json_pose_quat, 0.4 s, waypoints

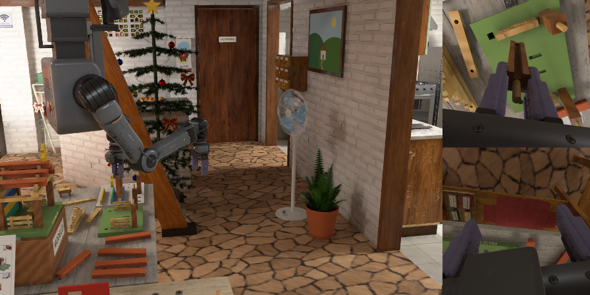R 534 -4 1080, 0 0 -100, 0 -100 0, 94. L 227 298 1013, 0 0 -100, 66 -75 0, 23. Base. Camera -289 -1816 1692, 44 86 -25, 89 -46 -1
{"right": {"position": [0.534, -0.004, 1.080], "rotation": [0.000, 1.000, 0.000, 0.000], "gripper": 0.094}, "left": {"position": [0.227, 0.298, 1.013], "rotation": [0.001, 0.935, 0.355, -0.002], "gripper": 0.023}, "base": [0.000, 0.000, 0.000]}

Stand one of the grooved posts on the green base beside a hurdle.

{"right": {"position": [0.534, -0.004, 1.079]}, "left": {"position": [0.221, 0.242, 1.006], "rotation": [0.002, 0.872, 0.489, -0.001], "gripper": 0.000}}
